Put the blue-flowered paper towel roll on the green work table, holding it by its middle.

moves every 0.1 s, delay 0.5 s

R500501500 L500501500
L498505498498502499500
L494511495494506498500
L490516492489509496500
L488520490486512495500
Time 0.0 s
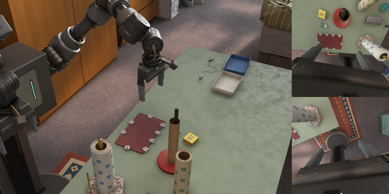C537 R398697447500600500441500419110e336612425 L504699513500600500441500419110e467628565

L486521489484513495500
L485522488484514495500e518529540
L484521487484513495500e517531537
L485521487484513494500
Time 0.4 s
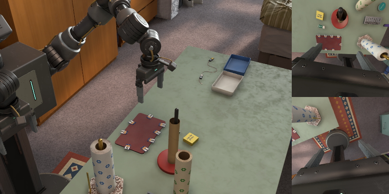C537 R398697447500600500441500419110e336612425 L503701512502600495437497422110e469629568

L484521487484513494500
L484521488484514495500
L484521488484514495500
L484521488484514495500
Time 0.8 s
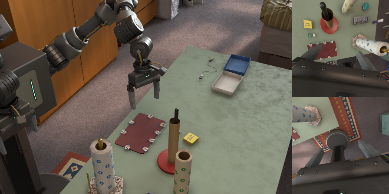C537 R398697447500600500441500419110e336612425 L497709507506597475424488436110e475637584

L484521488484513494500
L484521489484513495500
L483521489484514495500
L483520489484514495500
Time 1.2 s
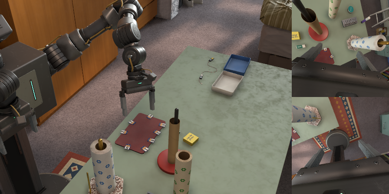C537 R398697447500600500441500419110e336612425 L491716503506589455414482453110e480649595

L483520489484514494500
L483520490484513494500e503532513
L483521490485513494500e503530510
L483521490485514495500e503530508
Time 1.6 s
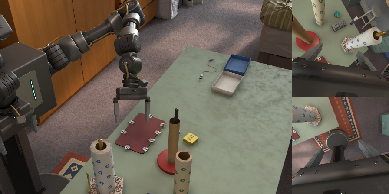C537 R398697447500600500441500419110e336612425 L485724498502577436406480473110e484661603

L483521490484514495500e503532505
L483521490484514495500
L483520491485513494500
L484518492486512495500
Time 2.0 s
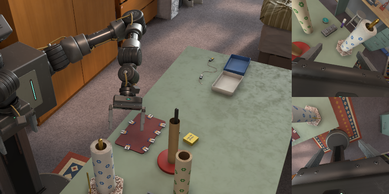C537 R398697447500600500441500419110e336612425 L478731494495562422401484494110e486674609

L488514494489509496500
L491511496492507497500
L494507498495504498500
L497504499
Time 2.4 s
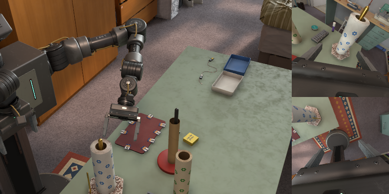C537 R398697447500600500441500419110e336611424 L473737491485548414401490512110e487686611

L499502499499501500500
hold
hold
L493504486
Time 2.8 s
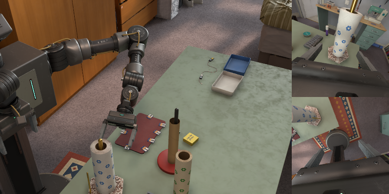C537 R398697447500600500441500419110e336611424 L467743488475535410404500527110e488694610

L487508472
L484513459e517505453
L486516455
L487517455
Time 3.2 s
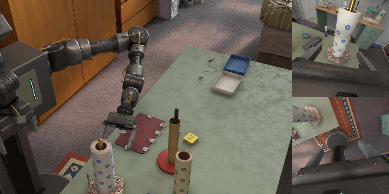C537 R398697447500600500441500419110e336611424 L467744488474534410404500528110e488695609

L488515461
L492512471
L495508479
L497505488
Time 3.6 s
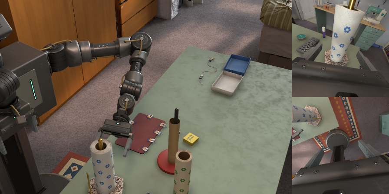C537 R398697447500600500441500419110e336611424 L463746480474534410404500528110e492697599

hold
hold
L500501501500500500460
L500501501500500500460
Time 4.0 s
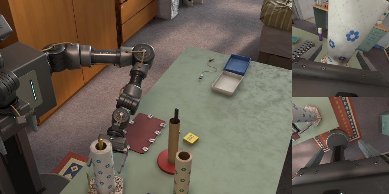C537 R398697447500600500441500419110e336612425 L458751464474534410404500528110e495702581

L500502500500500500460
L500501500500500500460
L500501500500500500472
hold
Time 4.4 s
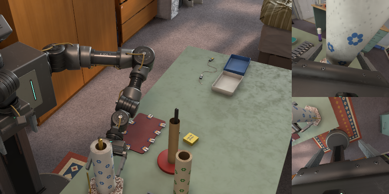C537 R398697447500600500441500419110e336612425 L458752461474534410404500528110e495703578

hold
L500501500500500500493
hold
hold
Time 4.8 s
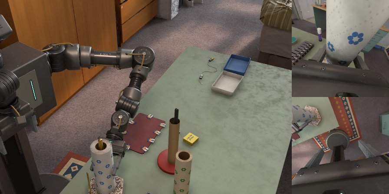C537 R398697447500600500441500419110e336612425 L458753461474534410404500528073e495703578

L499499500
L499491500
L500479500500500500509e501480502
L501465500e501471504
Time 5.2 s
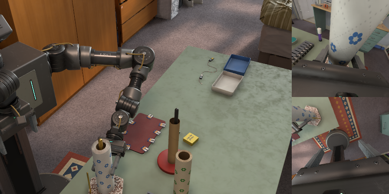C537 R398697447500600500441500419110e336612425 L458753461474534410404500528063e495703578

L500455500e500463506
L499447500e498461507
L500442500500500500507e496457508
L500441500e494457508
L500440500e492457508
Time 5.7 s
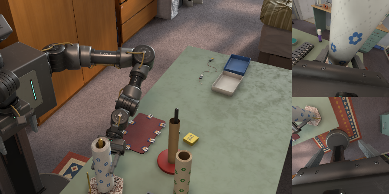C537 R399697447500600500441500419110e336611425 L457749461474534410404500528062e495701578

L499439500e490457507
L500440500e489460508
L500440500e488462508
L500441500e487464507
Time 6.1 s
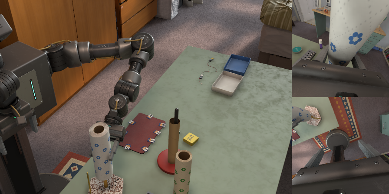C537 R398697447500600500441500419110e336612425 L458730461474534410404500528064e495686581

L499447500e487468505
L499455499e489474504
L500473499
hold
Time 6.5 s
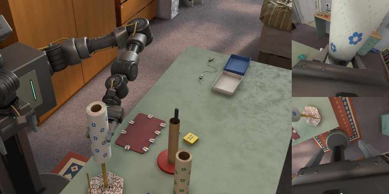C537 R398697447500600500441500419110e336612425 L458706461474534410404500528063e492671584

hold
hold
hold
hold
